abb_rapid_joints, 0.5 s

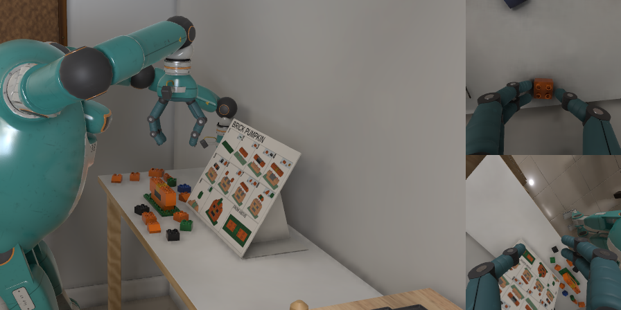R joints 85 96 -49 126 113 -98 -103, 338 -307 325, 1 1 -100, -92 39 -1, 56, tips 0 -37 146, 12 36 147, -12 36 147. L joints 78 54 -78 62 -90 72 116, 574 333 33, 0 1 -100, -4 100 1, 36, tips 0 27 146, 12 -26 147, -12 -26 146. Torso joints 469. Base. Camera 162 -1742 681, 20 94 -26, 98 -20 4
T_ROB_R: MoveAbsJ [85.0,96.3,-48.5,126.1,113.4,-98.1,-102.6], vmax, fine, tool0;
T_ROB_R: g_MoveTo 56.2;
T_ROB_R: Set_thumb [0.0,-37.2,145.5];
T_ROB_R: Set_index [11.5,36.1,146.6];
T_ROB_R: Set_middle [-11.5,36.1,146.7];
T_ROB_L: MoveAbsJ [77.7,54.4,-78.1,61.8,-89.8,71.9,115.7], vmax, fine, tool0;
T_ROB_L: g_MoveTo 35.5;
T_ROB_L: Set_thumb [0.0,26.8,145.7];
T_ROB_L: Set_index [11.5,-25.7,146.5];
T_ROB_L: Set_middle [-11.5,-26.1,146.4];
Set_torso [469.1];
Set_base [0.0,0.0,0.0];

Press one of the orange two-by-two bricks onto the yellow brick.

T_ROB_R: Set_thumb [0.0,-37.5,145.6];
T_ROB_R: Set_index [11.5,36.2,146.5];
T_ROB_R: Set_middle [-11.5,36.4,147.2];
T_ROB_L: MoveAbsJ [76.6,53.7,-78.2,61.1,-90.2,70.4,115.4], vmax, fine, tool0;
T_ROB_L: g_MoveTo 12.6;
T_ROB_L: Set_thumb [0.0,14.9,142.4];
T_ROB_L: Set_index [11.5,-17.0,145.0];
T_ROB_L: Set_middle [-11.5,-18.2,144.9];
Set_base [0.1,-0.1,0.0];
